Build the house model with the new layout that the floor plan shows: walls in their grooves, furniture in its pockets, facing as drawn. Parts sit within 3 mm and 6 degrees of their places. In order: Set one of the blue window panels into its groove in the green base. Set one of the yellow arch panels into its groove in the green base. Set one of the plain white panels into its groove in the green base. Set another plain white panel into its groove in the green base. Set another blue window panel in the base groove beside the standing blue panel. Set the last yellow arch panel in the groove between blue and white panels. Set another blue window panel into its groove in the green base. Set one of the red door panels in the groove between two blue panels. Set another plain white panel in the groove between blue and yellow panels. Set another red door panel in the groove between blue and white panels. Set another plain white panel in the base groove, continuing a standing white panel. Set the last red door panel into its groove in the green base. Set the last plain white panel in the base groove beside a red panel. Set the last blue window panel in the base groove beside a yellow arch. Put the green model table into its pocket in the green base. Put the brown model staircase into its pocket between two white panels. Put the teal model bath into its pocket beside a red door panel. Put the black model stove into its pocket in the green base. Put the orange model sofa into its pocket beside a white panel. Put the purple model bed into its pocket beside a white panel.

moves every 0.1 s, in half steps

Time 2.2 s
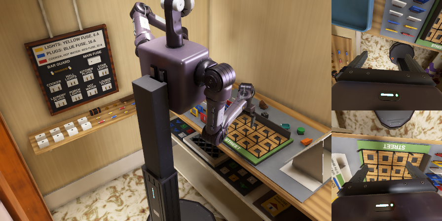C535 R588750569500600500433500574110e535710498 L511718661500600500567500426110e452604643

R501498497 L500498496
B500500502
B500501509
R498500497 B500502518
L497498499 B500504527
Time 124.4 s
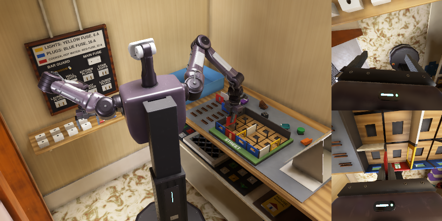C535 R579772602491599494555500417005e535651625 L353766606500600500596500530110e344653544

hold
hold
R502510499
R503518501501502502500
R505512501
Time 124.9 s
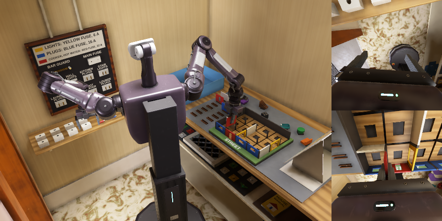C535 R580774602491599494555500416005e536652625 L352766606500600500596500530110e344653544

R505508501502500499500
R501526497506500490500
R497546495509500483500
R500558496509500488500
R500560496504500495500
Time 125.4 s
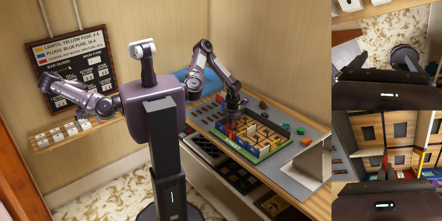C535 R580785602499600500555500416005e538658627 L352766606500600500596500530110e344653544

R500538496
R501512497
R499500498
R497498502502500499500
R496498505
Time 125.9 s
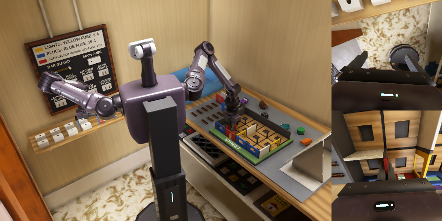C535 R579789602500600500555500416005e540661627 L352766606500600500596500530110e344653544

R494498506
R494500506
R496502505
R498508501
R499514498
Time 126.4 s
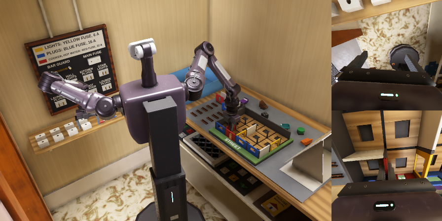C535 R579790602500600500555500416005e540662627 L352766606500600500596500530110e344653545

R501510497
hold
hold
R500500500500500500524
hold
hold
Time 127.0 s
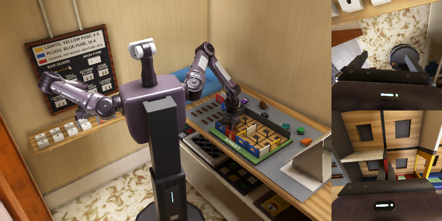C535 R579791602500600500555500416005e541662627 L352766606500600500596500530110e344653544

hold
hold
hold
hold
hold
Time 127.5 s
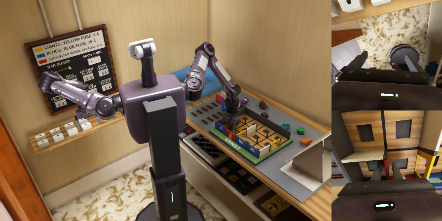C535 R579791602500600500555500416029e541663627 L352766606500600500596500530110e344653544

R501492497
R501482497
R499460498
R497432499500498500500
R492428509500492500500
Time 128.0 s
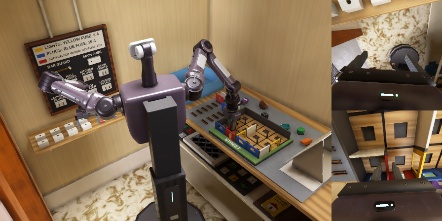C535 R579782602500600500555500417029e537656627 L353766606500600500596500530110e344653544

R484446525500486500500
R478470543500478500500e452472498
R472488555498470501500
R468498565500466500500
R466500566500466500500
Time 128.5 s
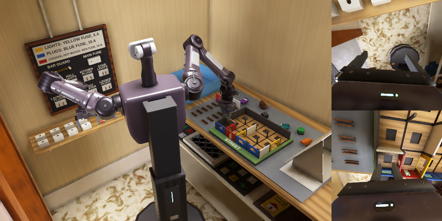C535 R573774615500600500573500432029e523650626 L352766606500600500596500530110e344653545

R466500566501466502500
R465500564501464502500
R465498564500464500500
R468498565500466500500
R466500566500464500500
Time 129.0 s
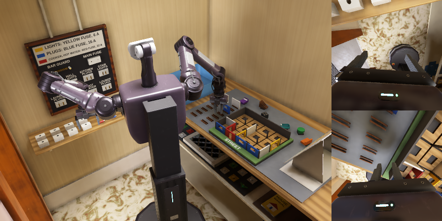C535 R563774634500600499592500460029e511651627 L352766606500600500596500530110e344653544

R466500566500464500500
R466498566501466502500e478506499
R466498566501466502500e484506500
R469498566502464499500
R466500566502464499500
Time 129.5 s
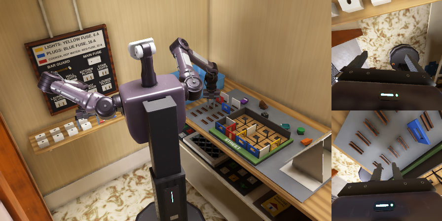C535 R553774653500600500600500494029e504654627 L352766606500600500596500530110e344653544

R466500566501466502500
R468498565501466502500
R468498565500464500500
R465500564500464500500e484536509
R466498566500466500500e490540510
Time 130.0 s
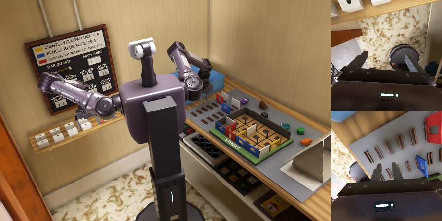C535 R544774672500600499596500528029e500660628 L352766606500600500596500530110e344653544

R468498565500466500500e499536510
R468498565503466501500e504538511
R468500565503466501500e510542513
R469500562500466500500e521538513
R472498555500470500500e528532512
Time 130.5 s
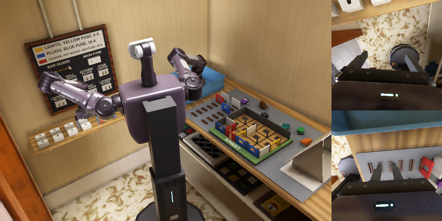C535 R534774690500600499581500558029e501670631 L352766606500600500596500530110e344653544

R480498542501478502500e524530509
R488498523503486501500e513528506
R495500507
R498498501500498500500
hold
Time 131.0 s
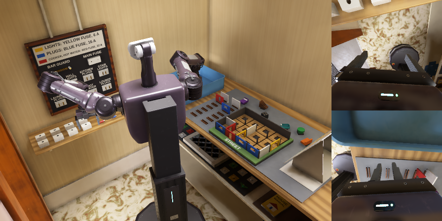C535 R531774697500600500574500567029e504674633 L352766606500600500596500530110e344653544

hold
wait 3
R502498496
hold
hold
hold
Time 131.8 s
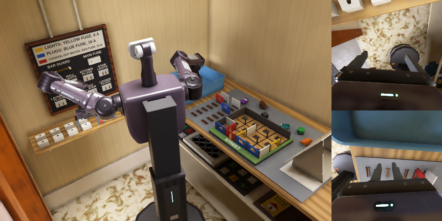C535 R531774697500600500574500567029e504674633 L352766606500600500596500530110e344653544

B501496498
B505486491
B510471483
B514458476
B516450471
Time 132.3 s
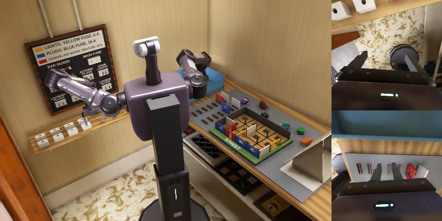C535 R547774700501600500577499564029e520675638 L365767617501600500597499525110e355652558

B517448469
B516451471
B513460476
B509472483
B504487492
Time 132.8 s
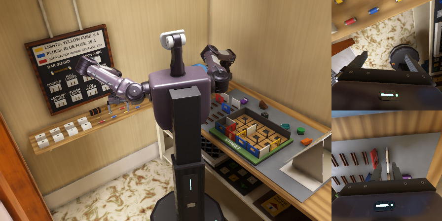C535 R588775707500600499583501556029e551674646 L398766642500600500599500515110e379653582

hold
hold
hold
hold
hold
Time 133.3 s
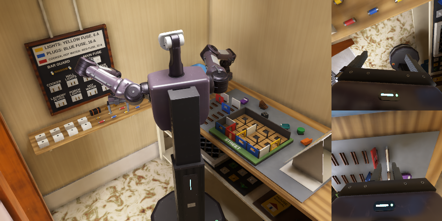C535 R587774706500600500583500556029e552674646 L397766642501600500599499515110e380653583

hold
hold
hold
hold
R498496497
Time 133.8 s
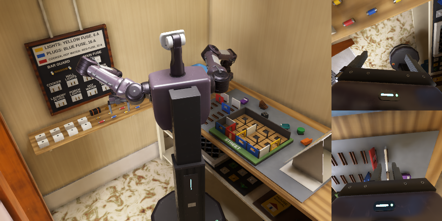C535 R588774706500600500583500555029e552674647 L398766642500600500599500515110e380653583

R499496498
R498496497
hold
R498506497
R498518497
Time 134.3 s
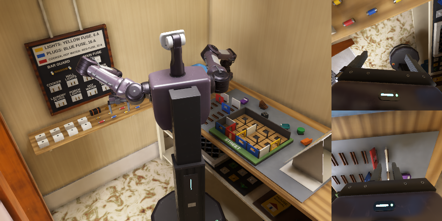C535 R587774706500600500583500556029e551674647 L398766642500600500599500515110e380653583

R500538496
R501554497
R501560497
R502556499e516556500
R501536497e511542498 Le502500508
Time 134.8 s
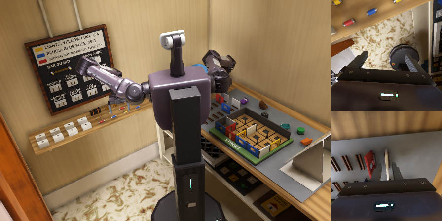C535 R587788706500600499583500555029e554685647 L398766643500600500599500515110e380653583

R500516496
hold
hold
R499498498
hold
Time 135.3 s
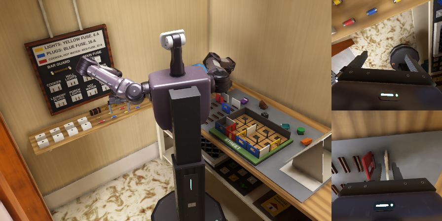C535 R587791706500600500583500555029e554687647 L398766642500600500599500515110e380653583

R501498497502500499470
hold
hold
hold
hold
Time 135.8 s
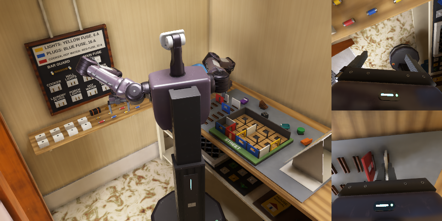C535 R587791706501600500583499555005e554687647 L398766643500600500599500515110e380653583

hold
hold
R500492496501502502500
R502482492
R506458483500506500500
R510436469500512500500
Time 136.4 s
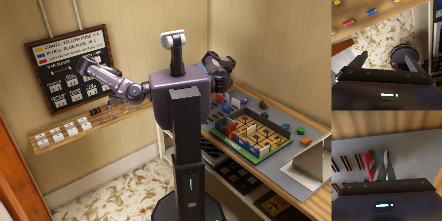C535 R588787705500600501585500553005e551683647 L398766643500600500599500515110e380653583

R517422453500520500500
R523422440498526501500
R527432436498528501500
R529448435497528499500
R528470433497530499500
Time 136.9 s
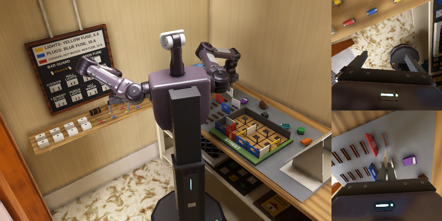C535 R594767690500600501595500532005e542668645 L398766642500600500599500515110e380653583

R528488433500530500500e494478494
R528498433500530500500e500482496
R526500434500530500500
R529500435500530500500
R529498435500528500500
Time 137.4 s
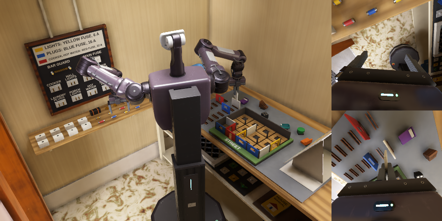C535 R602766672500600501600500503005e541663643 L398766642500600500599500515110e380653583

R528498433500528500500
R526500434500530500500
R527500436498530501500
R529498435498530501500
R528498433500530500500
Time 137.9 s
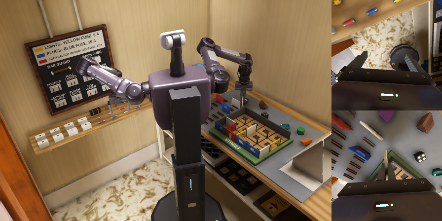C535 R610766654500600500597500474005e545661643 L398766642500600500599500515110e380653583

R526500434500528500500
R528500433499528498500e530494499
R528498433499530498500
R526498434498530501500
R526498434498528501500
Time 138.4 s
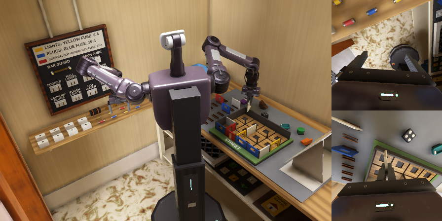C535 R617766636500600500586500448005e554660643 L398766642500600500599500515110e380653583

R529500435497528502500
R529500435497530502500
R529498435495530503500
R526496434496530505500
R526498437496528505500
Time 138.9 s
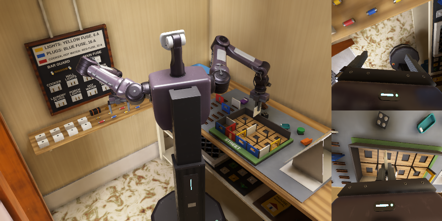C535 R625766618497600497567500426005e567660642 L398766643500600500599500515110e380653583

R523498443496524505500
R517498458496518505500
R512500472498512504500
R506504487498506504500
R502508496
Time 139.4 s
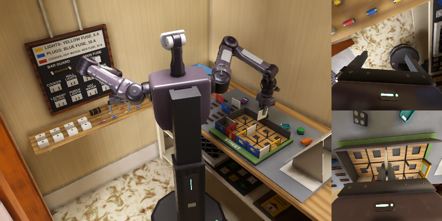C535 R629766608492599494555500417005e577661640 L398766642500600500599500515110e380653583

R499512498
R499512498
R501508497
R501504497
hold
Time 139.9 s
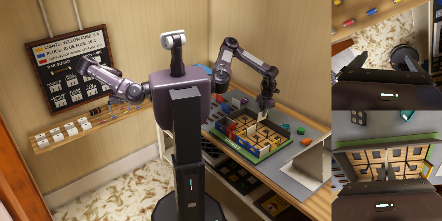C535 R629769608492599494555500417005e578663640 L398766643500600500599500515110e380653583

hold
hold
R500508500
R502516499
R504512500
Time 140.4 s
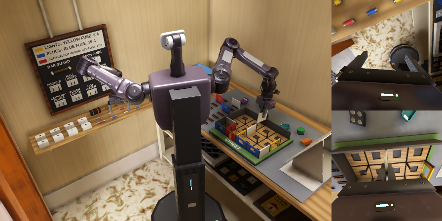C535 R630771608492599494555500417005e579664640 L398766643500600500599500515110e380653583

R503508501502500499500
R498526497507500492500
R496548493510500485500
R497560495507500489500
R500558496503500494500
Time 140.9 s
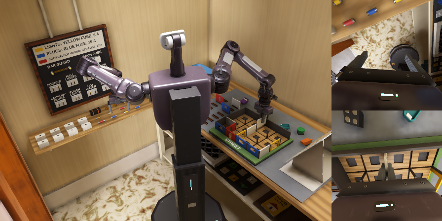C535 R629783608499600499555500417005e580668641 L398766643500600500599500515110e380653583

R501536497
R499512498502500499500
R499502498
R497500499
R495498503
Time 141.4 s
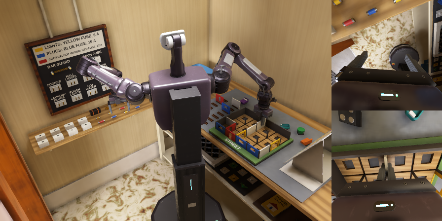C535 R629786608500600500555500417005e581671641 L398766642500600500599500515110e380653583

R496498505
R496500505
R496502505
R498508501
R501512497
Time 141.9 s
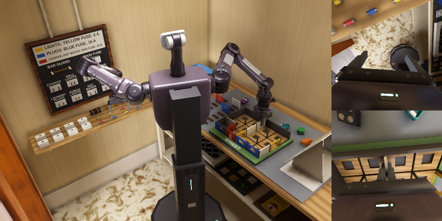C535 R629787608501600499555499417005e581672641 L398766642500600500599500515110e380653584

R501508497
R501502497
hold
hold
R499502498500500500524
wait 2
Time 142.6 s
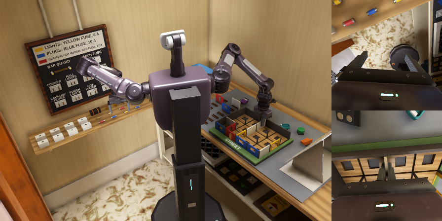C535 R629788608500600500555500417010e582672641 L398766642500600500599500515110e380653583

hold
hold
hold
R501496497
R501488497
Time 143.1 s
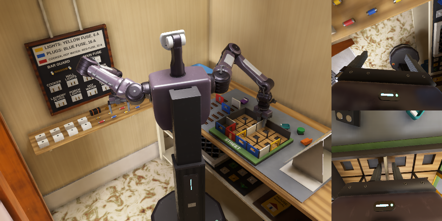C535 R629788608500600500555500417029e582673641 L398766643500600500599500515110e380653583

R500476500
R498454501500498500500
R494436506500496500500
R486444520500488500500
R477462536500482500500
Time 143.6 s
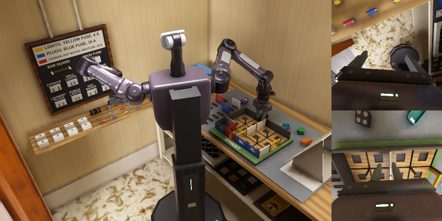C535 R627775611501600500561500420029e575665642 L398766642500600500599500515110e380653583

R471480549500476500500
R465494559500470500500e442486508
R463500563500466500500
R462500566500466500500
R463500563501468502500
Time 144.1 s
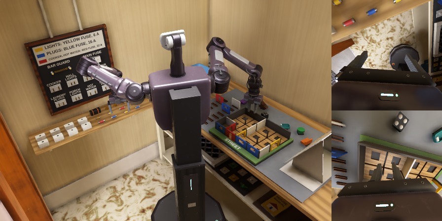C535 R617774629501600500581499442029e559662644 L398766643500600500599500515110e380653583

R463498563501468502500
R464498565500468500500
R462500566500468500500
R463500563500468500500
R463500563500468500500
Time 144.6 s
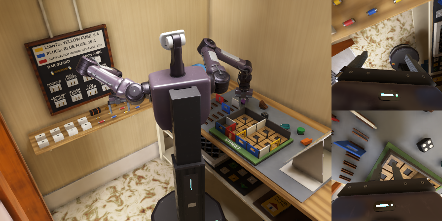C535 R606774647501600500595499470029e546663644 L398766643500600500599500515110e380653583

R464498565501468502500
R464498565501466502500
R464500565502466499500
R464500565502468499500
R463498563500468500500e487504498
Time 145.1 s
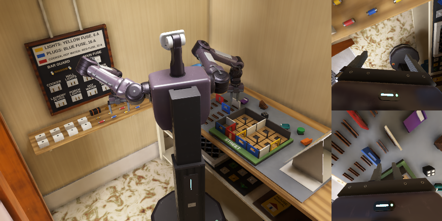C535 R596774666501600500600499501029e537665643 L398766643500600500599500515110e380653583

R463498563500468500500
R465500564501468502500
R465504564501468502500
R464516565500468500500
R463530563500468500500
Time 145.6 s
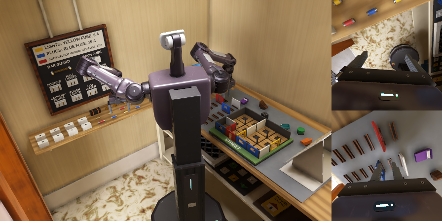C535 R585776684500600499595500532029e535668643 L398766642500600500599500515110e380653583

R464550562501468502500
R466566561503468501500
R472566551502474499500
R480554537502482499500
R490534519501490502500
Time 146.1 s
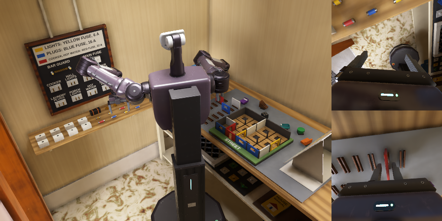C535 R577792699500600500584500554029e540682646 L398766643500600500599500515110e380653583

R497518506501496502500
hold
hold
R501498497
hold
R501498497500500500471
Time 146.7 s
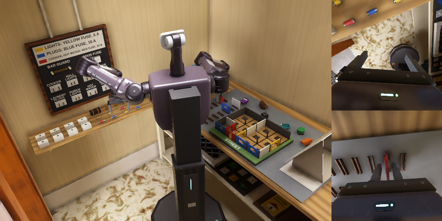C535 R577794699500600500584500555029e541684646 L398766643500600500599500515110e380653583

hold
hold
hold
hold
hold
hold
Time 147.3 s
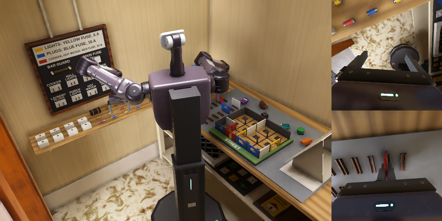C535 R577793699500600500584500555005e541684646 L398766643500600500599500515110e380653583

R502488496
R505472493500502500500
R510444481500510500500
R515420466500520500500e482438492
R524410454500528500500e481430488
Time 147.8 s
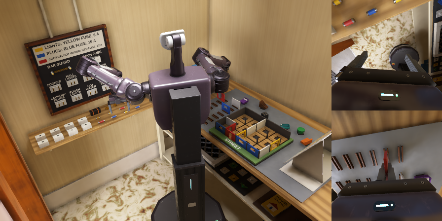C535 R579782695500600500588500548005e537675645 L398766643500600500599500515110e380653583

R530416444500532500500e485436486
R530442441498534501500
R531470443498534501500
R533490442500534500500
R533498442500536500500
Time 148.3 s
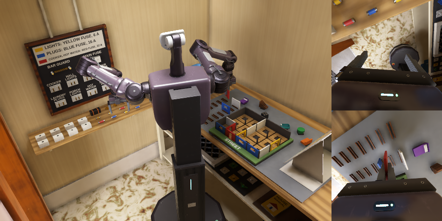C535 R587769680500600501598500517005e534663641 L398766642500600500599500515110e380653583

R531500443499536498500
R531500443499534498500
R530498441500534500500
R532498440500536500500
R533500442498536501500
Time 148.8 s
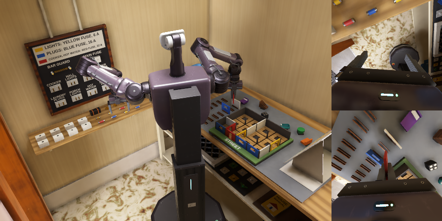C535 R596769664501600500598500483005e536660641 L398766642500600500599500515110e380653583

R531500443498534501500e526488501
R531500443500534500500
R530498441498534501500
R532498440497534502500
R531498443497536502500
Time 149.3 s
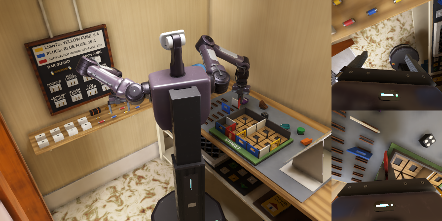C535 R604769648499600499587500451005e544657642 L398766642500600500599500515110e380653583

R531498443495536503500
R530498441493534504500
R531498443495534503500
R531498443496534505500
R526498448496530505500
